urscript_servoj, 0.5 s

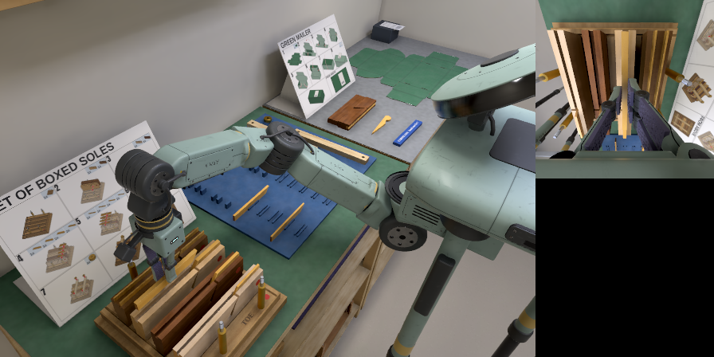R joints -20 117 -81 65 -67 109 1, 534 479 169, -1 -1 -100, 100 1 -1, 8. Torso joints 601. Base. Camera 92 779 831, 44 -63 -64, -80 -59 3
servoj([-0.3542, 2.0495, -1.4211, 1.1395, -1.1711, 1.8983, 0.0154])
rq_move(237)
set_torso([0.601])
set_base([0.000, 0.000, 0.0000])

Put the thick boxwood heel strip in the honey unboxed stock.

servoj([-0.3568, 2.0294, -1.4337, 1.1572, -1.1868, 1.8684, 0.0230])
rq_move(254)
